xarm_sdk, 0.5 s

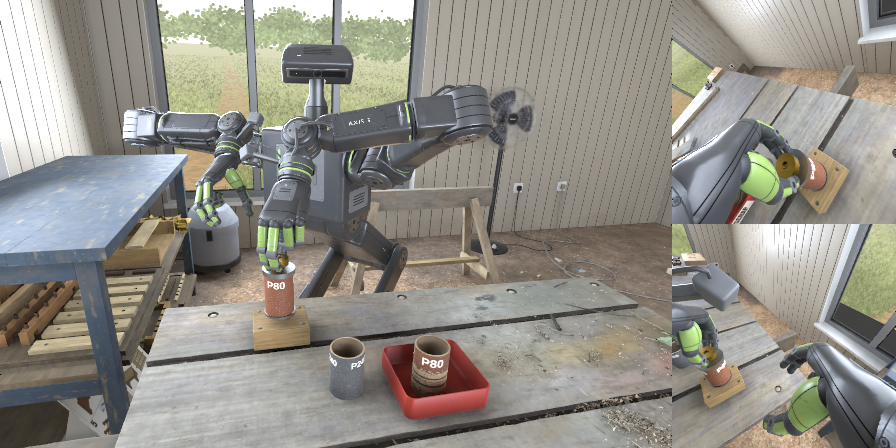R 403 55 190, 7 51 -86, 99 -14 0, 69, tips 15 4 125, 24 89 125, 7 88 125, -10 40 66, -21 39 59. L 462 229 157, -1 0 -100, -94 -33 1, 28, tips 16 -23 125, 24 -67 125, 6 -67 125, -10 -41 57, -21 -41 52. Base. Camera 943 647 441, -80 -50 -33, -53 84 2
right.set_servo_cartesian([402.9, 55.4, 190.5, 180.0, -31.0, 82.2])
right.set_gripper_position(611)
right.move_thumb(14.8, 4.5, 124.5)
right.move_index(24.0, 88.6, 125.4)
right.move_middle(6.7, 88.4, 125.3)
right.move_ring(-9.9, 40.5, 66.0)
right.move_little(-21.0, 39.3, 59.4)
left.set_servo_cartesian([462.2, 228.9, 157.4, 179.3, 0.5, -70.7])
left.set_gripper_position(251)
left.move_thumb(15.8, -23.5, 124.6)
left.move_index(24.2, -66.9, 125.4)
left.move_middle(6.0, -66.7, 125.2)
left.move_ring(-10.1, -40.6, 57.1)
left.move_little(-21.2, -40.5, 51.8)
base.move(0.0, 0.0, 0.0)

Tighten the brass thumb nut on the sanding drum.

right.set_servo_cartesian([402.7, 55.4, 190.0, 180.0, -31.0, 82.2])
right.set_gripper_position(614)
right.move_thumb(14.9, 4.6, 124.6)
right.move_index(23.9, 89.1, 125.3)
right.move_middle(6.7, 89.3, 125.3)
right.move_ring(-9.9, 40.2, 65.4)
right.move_little(-21.3, 39.3, 58.7)
left.set_servo_cartesian([462.5, 229.7, 156.9, 179.5, -0.2, -122.9])
left.set_gripper_position(116)
left.move_thumb(15.6, -41.0, 120.3)
left.move_index(23.0, -59.4, 123.2)
left.move_middle(6.0, -58.6, 122.3)
left.move_ring(-10.2, -42.7, 55.9)
left.move_little(-21.3, -41.7, 50.6)
base.move(-0.2, 0.0, 0.0)
